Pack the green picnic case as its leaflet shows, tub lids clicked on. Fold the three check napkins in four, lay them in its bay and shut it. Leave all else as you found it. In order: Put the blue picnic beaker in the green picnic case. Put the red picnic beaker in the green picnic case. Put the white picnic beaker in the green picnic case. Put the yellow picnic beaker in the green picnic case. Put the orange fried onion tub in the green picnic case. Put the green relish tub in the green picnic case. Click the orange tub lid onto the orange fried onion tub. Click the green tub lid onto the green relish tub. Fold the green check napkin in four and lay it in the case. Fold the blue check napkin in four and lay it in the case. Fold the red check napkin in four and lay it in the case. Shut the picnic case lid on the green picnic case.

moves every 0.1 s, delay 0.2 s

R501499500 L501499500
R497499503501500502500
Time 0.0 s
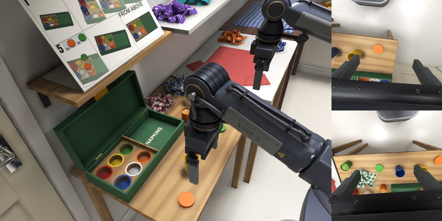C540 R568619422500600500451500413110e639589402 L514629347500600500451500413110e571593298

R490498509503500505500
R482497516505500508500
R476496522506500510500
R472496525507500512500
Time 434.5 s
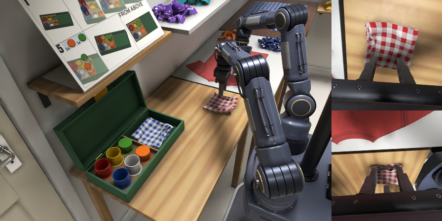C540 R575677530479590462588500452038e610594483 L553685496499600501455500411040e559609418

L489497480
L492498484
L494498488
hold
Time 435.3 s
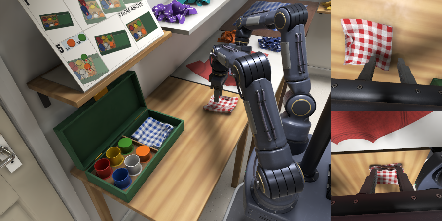C540 R575677530479590462588500452038e609594483 L547683483499600501455500411043e555602408

L500504499
L500509499501500499500
L500515500502500498500
L500519500502500498500
L501521500502500499500
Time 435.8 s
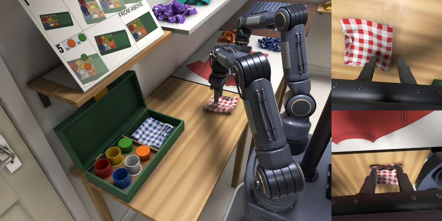C540 R575677530479590462588500452038e609594483 L547685483500600501455501411043e555602408

L501521500502500499500
L500520499502500499500
L500520499
L501515499
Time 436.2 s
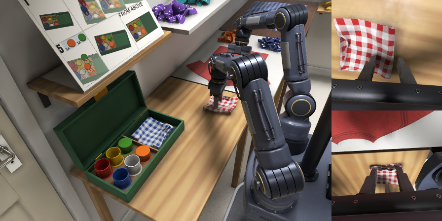C540 R575677530479590462588500452038e609594483 L547694484502600504455504411043e553604410

L500511499
hold
L500502499
hold
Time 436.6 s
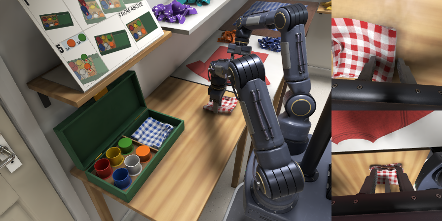C540 R575677530479590462588500452038e610594483 L547701484503600505455505411043e553606412

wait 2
L500500499
L500502499
L500503499
L500503499
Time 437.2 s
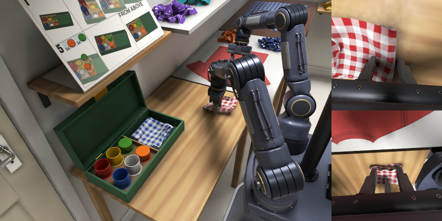C540 R575677530479590462588500452038e610594483 L547702484502600505455505411043e553606412

L500503499
L500503499501500499500
L500503499
L500499499500500500500
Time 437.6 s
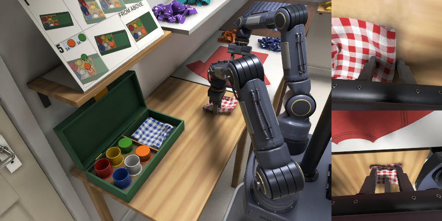C540 R575677530479590462588500452038e610594483 L547703484503600505455505411043e552607413

hold
hold
hold
hold
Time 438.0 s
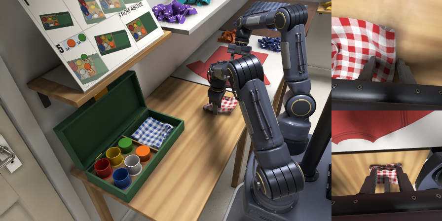C540 R575677530479590462588500452038e609594483 L547703484503600505455506411043e552607413

hold
hold
L501501499
L501502499
L501504499
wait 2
L501503499501500499496
hold
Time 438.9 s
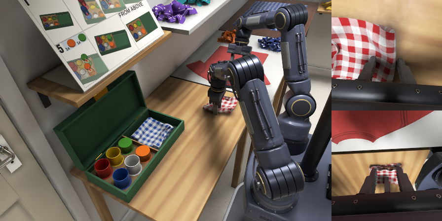C540 R575677530479590462588500452038e609594483 L547703484502600505455505411044e552607413

L501503499501500499491
L501503500
L503502502502501499494
L503502503
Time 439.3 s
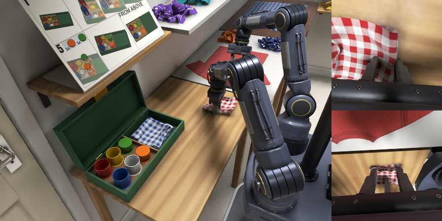C540 R575677530479590462588500452038e609594483 L546703483503600505455505411035e552607413

L503502502502500499495
hold
L503502501502500499494
hold
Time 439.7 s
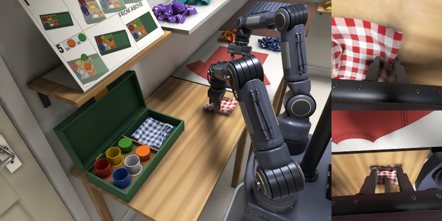C540 R575677530479590462588500452038e609594483 L547703484503600506455507411026e552607413

L502503501502500499496
hold
L502502501501500499494
L502502502501500499500
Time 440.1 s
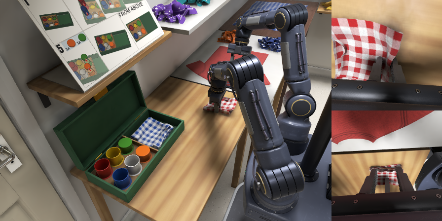C540 R575677530479590462588500452038e609594483 L547703485504600508455509411017e552606412

L502502501501500499497
L502502501502500499500
L502502500501500499495
L502502499501500499495
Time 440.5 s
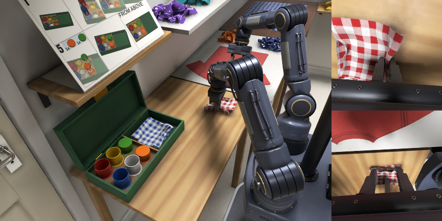C540 R575677530479590462588500452038e609594483 L548703486505599509455511411009e551606412

L502503499
L501503499500500500500
hold
L501503499499500500490
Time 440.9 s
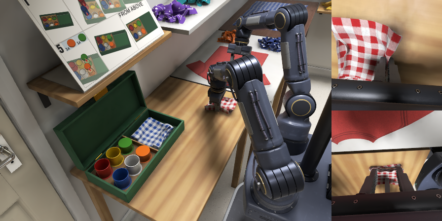C540 R575677530479590462588500452038e609594483 L548703486505599511455512411004e551606412

hold
L501503498500500500500
hold
hold
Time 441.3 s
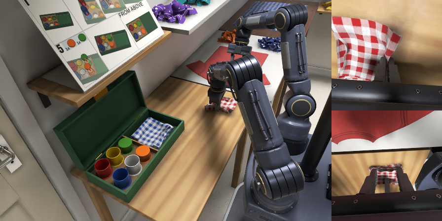C540 R575677530479590462588500452038e609594483 L548703486505599510455511411004e551607412

L501494499497500501500
L502488500494500503500
L503480500493500504500
L502473499493501505500
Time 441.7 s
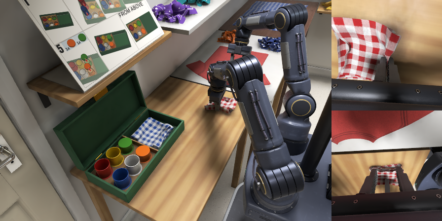C540 R575677530479590462588500452038e609594483 L548702486505600508455509411003e551606412

L500469499495502503500
L499468498
L498468497500503500500
L498468495500504500500
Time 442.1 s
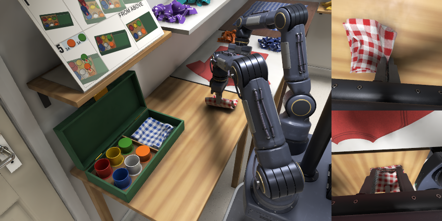C540 R575677530479590462588500452038e610594483 L548690486500600499453499412003e555605413

L495470492500506501500
L493471489501509502500
L490473486501512502500
L489475484501514503500
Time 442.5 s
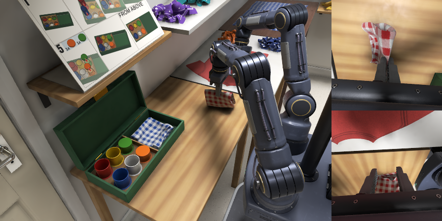C540 R575677530479590462588500452038e610594483 L547679484499600500448499415003e555603409

L487480482501514503500
L487483480501515503500
L486488480500516503500
L487491481500517503500
